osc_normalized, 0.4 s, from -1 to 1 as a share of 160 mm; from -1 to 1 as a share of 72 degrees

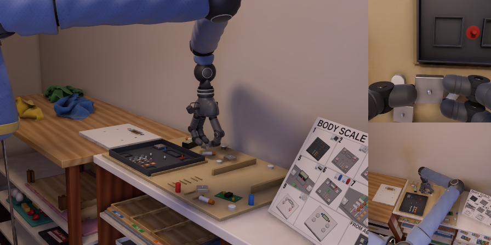R 831 -150 67, 2 -8 -100, 3 100 -8, 26, tips 0 -25 159, 15 23 161, -15 23 161. Base. Camera -240 -1405 588, 59 77 -26, 80 -61 2

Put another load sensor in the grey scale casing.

[-0.367, 0.104, -0.065, -0.051, 0.003, 0.029, 0.85, 0.000, 0.000, 0.000, 0.000, 0.000, 0.000, 0.000, 0.000, 0.000, 0.000, 0.000, -0.001]
